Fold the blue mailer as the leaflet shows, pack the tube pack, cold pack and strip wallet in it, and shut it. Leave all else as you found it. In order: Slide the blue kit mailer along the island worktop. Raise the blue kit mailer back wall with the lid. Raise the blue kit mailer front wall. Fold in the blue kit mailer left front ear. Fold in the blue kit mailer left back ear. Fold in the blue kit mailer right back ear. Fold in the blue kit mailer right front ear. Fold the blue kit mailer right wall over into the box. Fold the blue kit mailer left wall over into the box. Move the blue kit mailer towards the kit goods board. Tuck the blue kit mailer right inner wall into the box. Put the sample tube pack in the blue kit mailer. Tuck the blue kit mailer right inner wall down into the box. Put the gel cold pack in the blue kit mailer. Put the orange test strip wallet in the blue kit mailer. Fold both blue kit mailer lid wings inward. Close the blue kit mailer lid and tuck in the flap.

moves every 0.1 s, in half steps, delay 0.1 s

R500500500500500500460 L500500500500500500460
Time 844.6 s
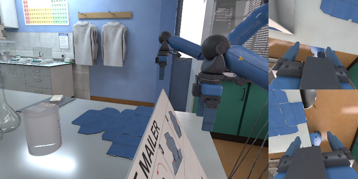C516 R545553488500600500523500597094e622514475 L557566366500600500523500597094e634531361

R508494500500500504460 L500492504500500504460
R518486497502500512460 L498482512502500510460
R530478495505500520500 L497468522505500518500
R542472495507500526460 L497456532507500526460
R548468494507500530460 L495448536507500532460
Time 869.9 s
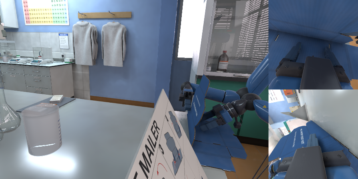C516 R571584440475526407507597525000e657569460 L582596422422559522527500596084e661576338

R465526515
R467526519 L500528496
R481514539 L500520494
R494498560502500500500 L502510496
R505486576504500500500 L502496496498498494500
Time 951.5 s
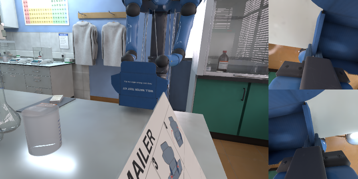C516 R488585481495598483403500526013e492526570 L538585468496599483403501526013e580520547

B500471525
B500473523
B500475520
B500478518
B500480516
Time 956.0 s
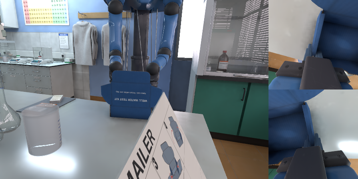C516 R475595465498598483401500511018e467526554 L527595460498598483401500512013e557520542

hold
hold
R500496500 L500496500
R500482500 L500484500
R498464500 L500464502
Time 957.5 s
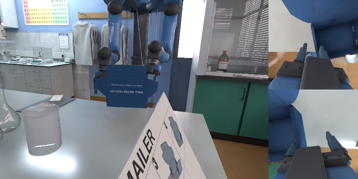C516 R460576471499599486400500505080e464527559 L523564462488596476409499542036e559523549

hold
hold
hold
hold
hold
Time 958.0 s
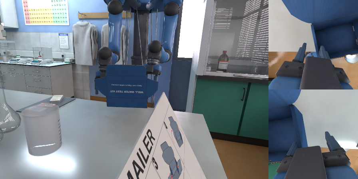C516 R460576471500599486400501505081e464527559 L523564462489596476409500542048e559523549

R492504500498500500500 L512504498498502496488
R492506498 L514506498496502496500
R492512498494500500500 L516512497494502498500
R494516498492500502500 L520518495492502496500
R494522498490502502500 L524522493490502496500
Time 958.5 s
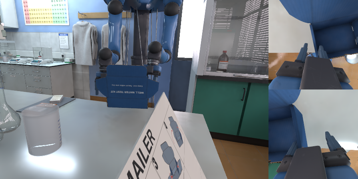C516 R460578470500599483400501505082e464528559 L523565462488596473410500543040e560523550

R496526494488502500500 L524526491488502496500
R496530494486502500506 L526530489486504496500
R496532494484502503500 L526532489484504497506
R498534494484502503500 L526534491484502497500
R498532496484502503500 L528532489484502497500
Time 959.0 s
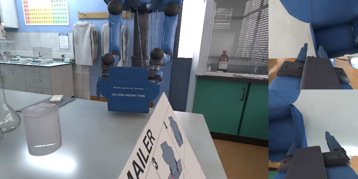C516 R463585468497596471400499508082e465529566 L526573460485591462411504545040e563526557

R496530496484502503500 L526530489484504497500
R496530496486502502500 L526528491486502494500
R496526496488502500500 L524526491488502494500
R494522498490502500500 L522520493490502494500
R490516500 L520514495492502494500
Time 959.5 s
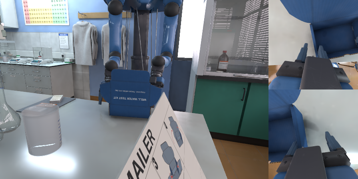C516 R465592466495591459401499511082e465529569 L528581457482586451412508546039e565527561

R490512502496500500500 L520510495
hold
hold
R488502502500498502500
hold
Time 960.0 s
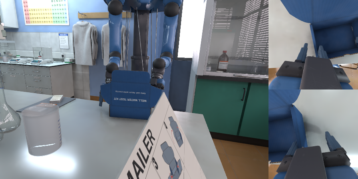C516 R465594466494590457401499511082e465529570 L528582457482584449412509547039e566527562

hold
R490504502 L514504500
R494504502 L512504500
R496504502 L510504500
R498502502 L506504500
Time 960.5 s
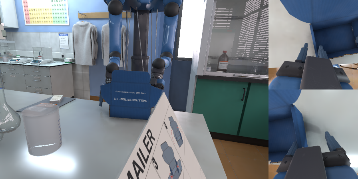C516 R466594466494590457401499511080e465529570 L528582457482584449412510547038e565527562

R504502502 L502504500
R508500500 L498500502
R506486500508500498500 L498484504500500500510
R502468502518500497500 L498468504
R500458500524500497500 L500464504
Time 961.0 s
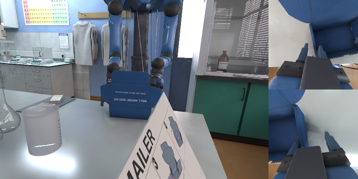C516 R467593466495591459401499511078e465529569 L528580457484585449412511547036e565527562

R498452500528500497500 L500466502
R498448500530500495500 L502478500500500498497
R498450502530502495500 L502490500
R498456502526502497500
R498466500520500499500
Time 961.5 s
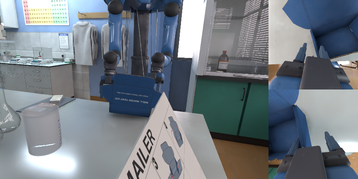C516 R467580466499599483401500511078e465527556 L528573458484585449412511547038e565527563

R498482500512500500500
hold
R496498502
hold
hold
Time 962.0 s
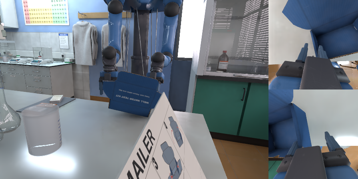C516 R467575466499600493401500511079e465525550 L528573458484585449412511547037e565527563

R498500500
R498504500 L502502500
R498514500 L502506500
R498524500 L502508500
R500532498 L504510500
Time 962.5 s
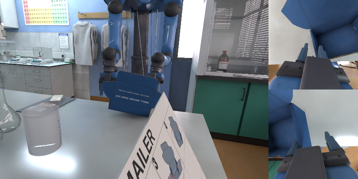C516 R467577466499600493401500511079e465525550 L527574458484585449412511547037e565527562

R500536498 L502514498
R500536498 L502520498
R500534500 L502522498
R502532500 L502520498
R502530500 L500518498
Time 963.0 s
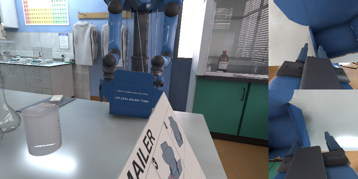C516 R467588466499600493401500511078e465525550 L528579457484585449412511547037e565527562

R502524500 L500512498
R502520500 L500508500
R506514500 L498504500
R512508498
R514504498 L496500500
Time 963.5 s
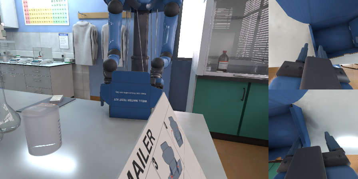C516 R468593465499600493401500511078e465525549 L527581457484585449412511547037e565527562

R514502500 L494500502
R512500500 L492500502
R510498500 L492500500
L494500500
L494500500
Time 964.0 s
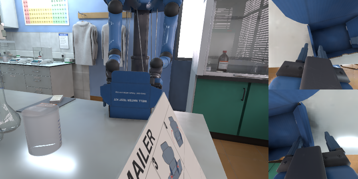C516 R472593465499600493401500511078e467525549 L526581457484585449412511547037e564527561

hold
hold
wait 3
R500500502
R498498504
R498498504
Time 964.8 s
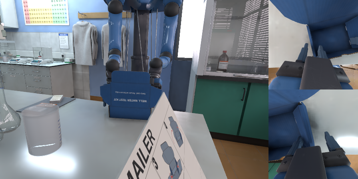C516 R471593465499600493401500511078e466525549 L525581457484585449412511547037e564527561

hold
hold
R500484502 L500482502
R500462502 L498462502
R500436500 L500446504500504498500
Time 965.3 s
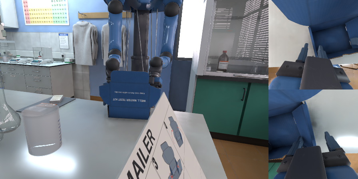C516 R471590466499600493401500511078e466525549 L525579457484585449412511547037e564527561

R496422502 L506436506500512496500
R472432509502496500500 L520422511500528488500
R441452520502494500500 L535412517501544480500
R411476529502492500500 L541406519501552476500
R389496536504488500500 L541406519501554476500
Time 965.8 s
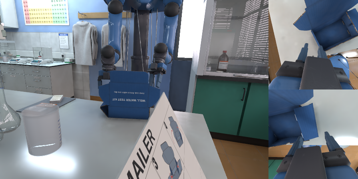C516 R459574470500600493400500507078e463526553 L532555461481587454432522570037e566527561

R379504540504486500500 L539408519501552476500
R379504540502488502500 L537416517501546478500
R379506540502488502500 L528440513501534484500
R379506540504488502500 L516464507502520490500
R379504540504488502500 L508484502500510496500
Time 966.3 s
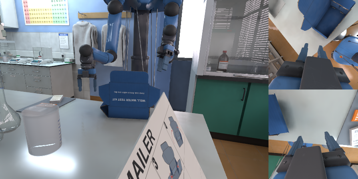C516 R427575481501600496400501495078e456527557 L540537465480590462466530589037e566525554

R379504540502488502500
R377504540502488502500
R377504540504488502500
R379504540504488502500
R381506538502488502500
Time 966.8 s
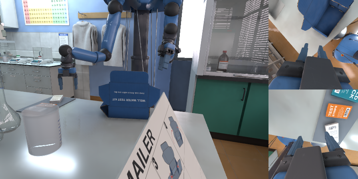C516 R397576492501600499401501485078e447525556 L540536465480590462468531590037e566525554

R391518534502488502500
R411532529502490504500
R449538516
R484536505
R498522500
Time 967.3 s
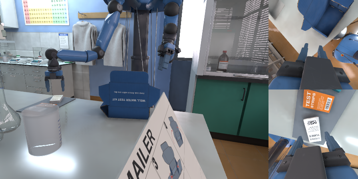C516 R375583499500600500403500477078e435521553 L540536465480590462468531590037e566525553

hold
R500500500500500500500
hold
R500500500
hold
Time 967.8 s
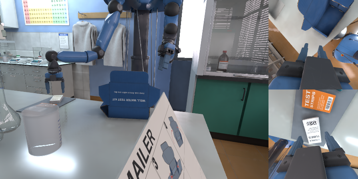C516 R375585499500600500403500477078e435521552 L540536464480590462468531590037e566525553

hold
L500498500
hold
hold
hold
R500484500 L492510498502490502464
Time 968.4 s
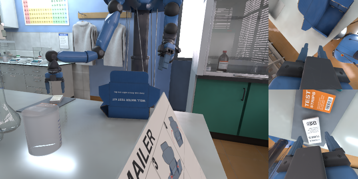C516 R375585499500600500403500477078e435521552 L540536464480590462468531590037e566525553

R504466498500500500466 L482524495506476504500
R528456489500504494500 L472540491508462508500
R557454476498508488500 L466550489510450512500
R585470463493510484500 L462556487512446514500
R605488456493512478500 L459558485512444514500
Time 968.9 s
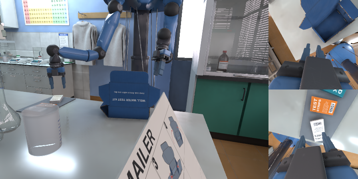C516 R386575494507600497402506482046e439522553 L532547462487592464435519573010e563525553

R612498454493514476500 L460558487512444514500
R612498452491516476500 L460558487510444514500
R614500452491516476500 L460558487510444514500
R614500452491514476500 L460558487512444514500
R614498452491514476500 L459564485512446514500
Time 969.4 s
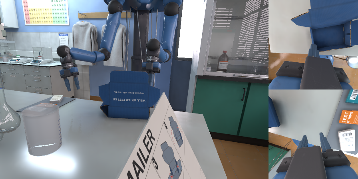C516 R417575481527596487404526494044e447524554 L521564458493595470405503530000e557522548

R612498452491514476500 L463574483510454512500
R612500452491514474500 L473586483506472506500
R612500452491516476500 L483592483500488502500
R605502456493514478500 L494590488
R593508465493510478500 L500578496
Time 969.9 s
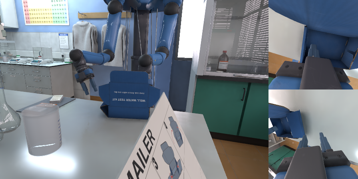C516 R444575469542588477410544503044e453526555 L514585454496596473400497506000e552518541

R571522480495506480500 L500554500500502502500
R550534490497504482500 L500530500
R530530495498502486500 L500518500
R516516499 L500514500
R508506500 L500512500
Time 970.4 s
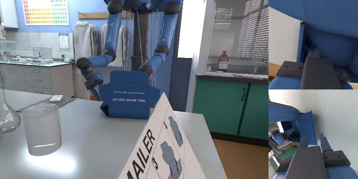C516 R459581464554580472418557505044e456526555 L514597454495596473400496507000e551516538

R502502500500500498500 L502512500
L502514502
L502518502
hold
hold
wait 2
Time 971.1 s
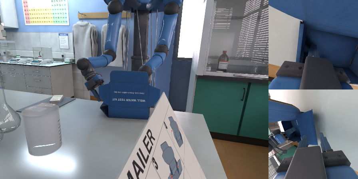C516 R460581465554579472418558505044e456526555 L514598454495596473400496507000e551515537

R500502496
R500502494
hold
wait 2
R512508496
R524516493
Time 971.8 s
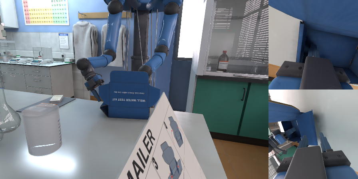C516 R460581464554579472418558505044e456526555 L514598454495596473400496507000e551515537

R532516493500502502500
R534510495
R536506495
R536506495500500504496
R532510495502500510500
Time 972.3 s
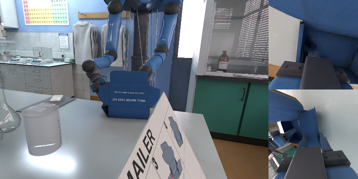C516 R468584463553580472418557506044e458527556 L514598454495596473400496507000e551515537

R526514497503500516500
R516522497503498524500
R508528498505498532496
R502528496505500536500
R500530496505500536493
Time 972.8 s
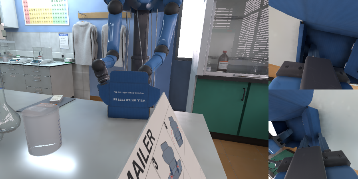C516 R474589463534591475407536507037e463527556 L514598454495596473400496507000e551515537

R498526496507498536500
R500528496507498534500
R500524496507500530500
R498516496507500522500
R498508496504500512500
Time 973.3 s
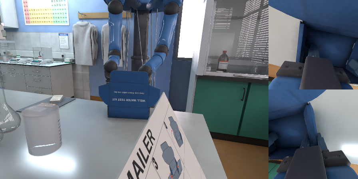C516 R473595463504598481400505507030e466526552 L514598454494596473400496507000e551515537

hold
hold
R496504498500500504490
R494504498500500506490
R494502498500500506490
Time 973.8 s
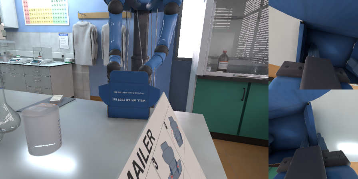C516 R472595463498598482400500507030e467526552 L514598454495596473400496507000e551515537

R494502496500500506500
R492502496502500508473
R494502496502500508500
hold
R500502496500500506500
